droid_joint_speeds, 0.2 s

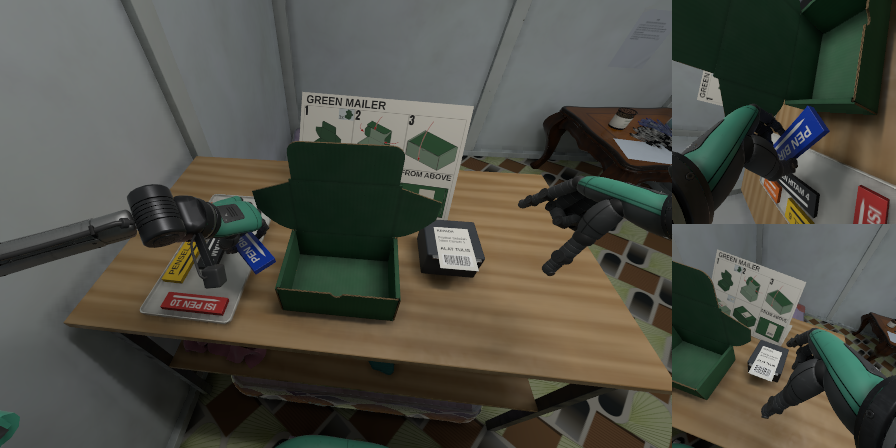R joints -2 56 18 134 66 -70 38, 432 -246 247, 8 42 -90, 100 0 9, 72, tips 15 -12 123, 16 106 124, 6 43 74, -10 40 66, -21 39 60. L joints 47 75 -59 126 43 -49 11, 464 241 119, 24 27 -93, -74 68 0, 25, tips 15 -20 124, 15 -74 125, 7 -45 63, -10 -43 56, -22 -42 50. Torso joints 262. Base. Head 7 41. Camera 128 11 556, 68 9 -73, 12 -99 -1

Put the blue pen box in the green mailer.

[0.00, 0.00, 0.00, 0.01, 0.00, 0.00, 0.00, 0.26, 0.000, 0.000, 0.000, 0.000, 0.000, 0.000, 0.000, 0.000, 0.000, 0.000, 0.000, 0.000, 0.000, 0.000, 0.000, 0.02, -0.72, 0.00, 0.31, -0.83, -1.28, 1.13, 0.90, 0.000, 0.000, 0.000, 0.000, 0.000, 0.000, 0.000, 0.000, 0.000, 0.000, 0.000, 0.000, 0.000, 0.000, 0.000, 0.000, 0.000, 0.000, 0.00, 0.00, 0.00]
